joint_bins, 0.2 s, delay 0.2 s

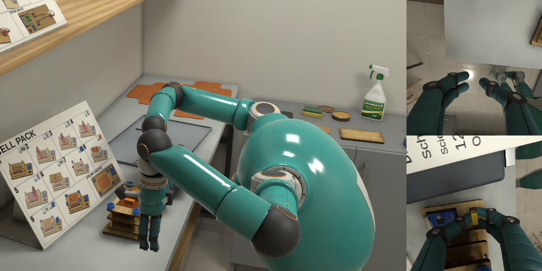R joints 117 45 -73 111 101 -87 -70, 404 -2 33, -7 5 -100, -95 31 8, 4, tips 0 -11 145, 12 10 146, -12 10 146. L joints 114 115 -62 119 -63 103 -58, 361 392 171, 0 0 -100, -8 -100 0, 17, tips 0 18 145, 12 -17 146, -12 -17 147. Torso joints 381. Base. Camera 229 1320 858, 3 -91 -41, -100 -6 6

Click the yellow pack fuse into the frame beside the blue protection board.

129 128 129 127 130 127 128 0 128 128 128 128 128 128 128 128 128 128 128 128 128 128 128 128 36 128 128 128 128 128 128 128 128 128 128 128 128 128
